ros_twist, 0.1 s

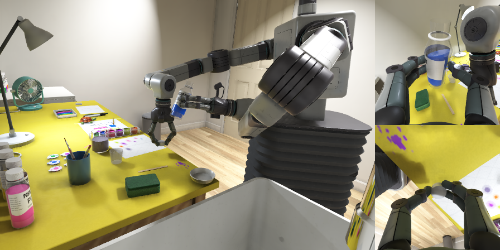R 567 161 51, 0 0 -100, 98 21 0, 19, tips 0 -18 145, 12 16 146, -12 20 146. L 475 259 242, 96 25 8, 27 -91 -30, 36, tips 0 27 145, 12 -26 146, -12 -26 146. Camera 365 1015 404, 11 -95 -30, -99 -14 6

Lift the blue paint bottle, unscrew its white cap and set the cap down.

right_twist: {linear: {x: -0.001, y: 0.005, z: -0.082}, angular: {x: -0.01, y: 0.05, z: -0.05}}
right_gripper: {position: 0.004}
right_thumb: {thumb_x: 0.000, thumb_y: 0.000, thumb_z: 0.000}
right_index: {index_x: 0.000, index_y: 0.000, index_z: 0.000}
right_middle: {middle_x: 0.000, middle_y: 0.000, middle_z: 0.000}
left_twist: {linear: {x: 0.000, y: 0.000, z: 0.000}, angular: {x: 0.00, y: 0.00, z: 0.00}}
left_gripper: {position: 0.022}
left_thumb: {thumb_x: 0.000, thumb_y: 0.000, thumb_z: 0.000}
left_index: {index_x: 0.000, index_y: 0.000, index_z: 0.000}
left_middle: {middle_x: 0.000, middle_y: 0.000, middle_z: 0.000}
